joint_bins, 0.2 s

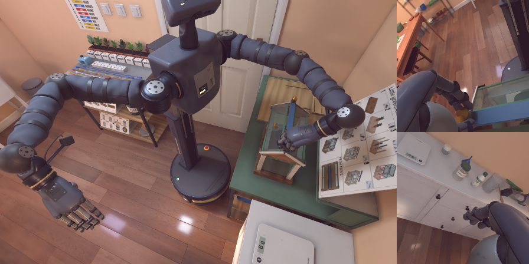R joints 75 145 -74 105 127 -65 -42, 161 -621 358, 0 0 -100, 100 0 0, 96, tips 15 -12 123, 21 106 124, 4 106 125, -13 107 122, -28 104 102. L joints 90 6 -87 51 127 -100 -93, 530 -9 283, -6 3 -100, 81 59 -3, 14, tips 16 -33 124, 24 -60 125, 6 -64 125, -10 -43 56, -22 -42 50. Torso joints 776. Base. Camera 560 -512 913, -44 43 -79, 77 64 -8

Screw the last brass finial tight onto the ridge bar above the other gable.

128 128 128 129 128 128 128 255 128 128 128 128 128 128 128 128 128 128 128 128 128 128 128 128 126 128 125 127 124 123 0 128 128 128 128 128 128 128 128 128 128 128 128 128 128 128 128 128 128 128
